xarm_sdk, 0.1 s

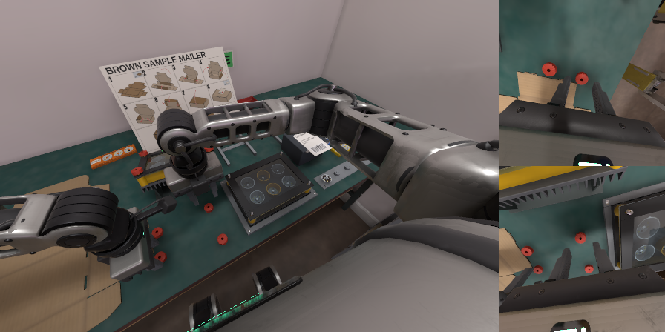R 360 -7 78, 0 -1 -100, 10 -100 1, 41. L 277 135 45, 0 0 -100, -99 -12 0, 41. Base. Head -23 50. Camera 111 -30 462, 59 -25 -77, -39 -92 0
right.set_servo_cartesian([359.6, -7.3, 78.0, 179.4, 0.2, 5.5])
right.set_gripper_position(319)
left.set_servo_cartesian([276.9, 134.6, 44.5, -180.0, 0.2, -83.4])
left.set_gripper_position(316)
base.move(0.0, 0.0, 0.0)
head.move(-22.7, 49.9)

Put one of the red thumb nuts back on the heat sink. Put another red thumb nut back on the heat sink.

right.set_servo_cartesian([360.0, -4.9, 54.0, 179.7, 0.0, 6.0])
left.set_servo_cartesian([277.0, 134.5, 44.6, -180.0, 0.2, -83.4])
